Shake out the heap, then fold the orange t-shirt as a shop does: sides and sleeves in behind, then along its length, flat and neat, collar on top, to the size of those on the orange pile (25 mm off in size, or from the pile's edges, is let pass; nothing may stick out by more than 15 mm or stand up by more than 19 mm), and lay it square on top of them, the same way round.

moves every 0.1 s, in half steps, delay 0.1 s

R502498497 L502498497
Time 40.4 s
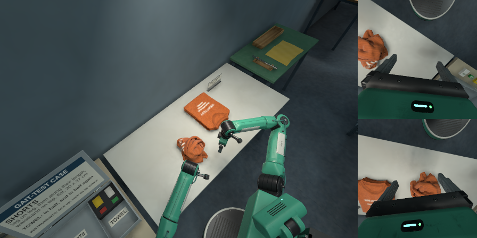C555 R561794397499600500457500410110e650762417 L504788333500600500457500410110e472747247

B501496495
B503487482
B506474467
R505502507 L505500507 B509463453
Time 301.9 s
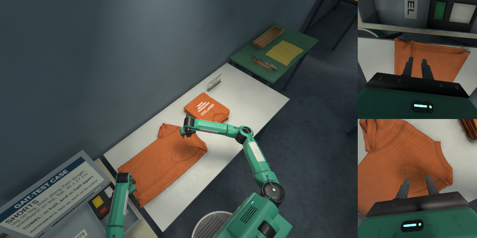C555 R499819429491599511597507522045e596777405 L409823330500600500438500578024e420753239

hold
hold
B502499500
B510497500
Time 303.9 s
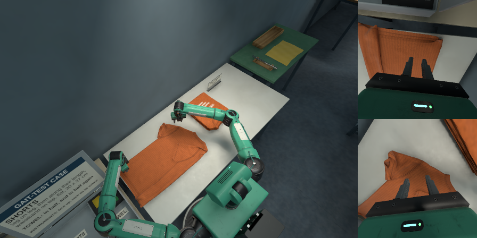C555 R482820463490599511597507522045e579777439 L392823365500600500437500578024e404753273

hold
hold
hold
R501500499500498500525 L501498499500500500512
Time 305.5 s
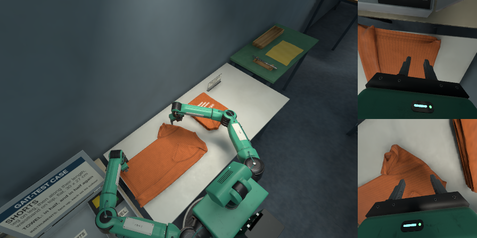C555 R479821464494599510587500549070e574776439 L390825366499600498437501578036e404754277

R493504499501476496500 L496504504
R494502500501476496500 L496504504499498501500
R492504500501474496500 L496504504499498501500
R489504500503470494500 L496504504497500503500
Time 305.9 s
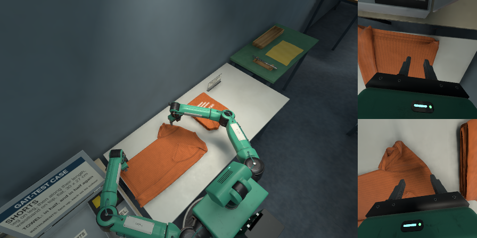C555 R477823464495599510576497565070e571776438 L389827368497600497437500577036e405754279

R489504500503470494500 L493504505
R490504499503470494500 L493504505499500501500
R490506499503468494500 L495504506497500503500
R489506500503468494500 L495506506
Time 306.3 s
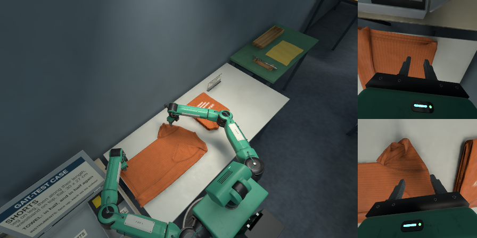C555 R474824464497599512558492581070e567775437 L387828369495600495437501578036e405755282

R489506500503468494500 L493506507499498504500
R489506500503466494500 L492506506
R489506500503466494500 L493506505499500501500
R487504502501466493500 L495506506497500503500
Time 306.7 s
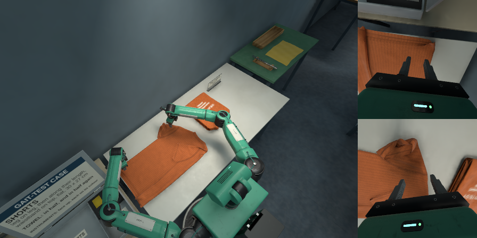C555 R471826465499599513535488593070e563775436 L385830371493600494436500577036e406756285

R486504501503466491500 L493506507
R487506502504466493500 L492506506497500503500
R489506500503464494500 L492506506497500503500
R489506500503464494500 L493504507497500503500
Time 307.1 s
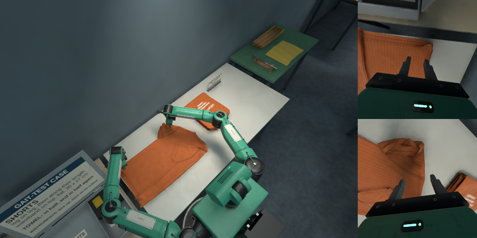C555 R468828465501599515507485599070e558774434 L383832373491599492436501577036e407757288

R487506502503464494500 L493504507499498504500
R487506502501466493500 L493506507
R486506501503464491500 L492506506497500503500
R486506501504464493500 L492506506497500503500
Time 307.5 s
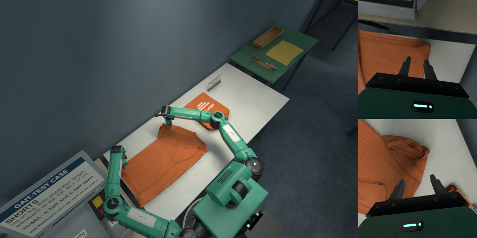C555 R464829466503598517479484596070e554774433 L381834374489599490436501577036e408758292

R489506500503466494500 L493506507497500503500
R489504500503466494500 L495506506497500503500
R487504502503466494500 L495506506
R486506501503466494500 L492506506499500504500
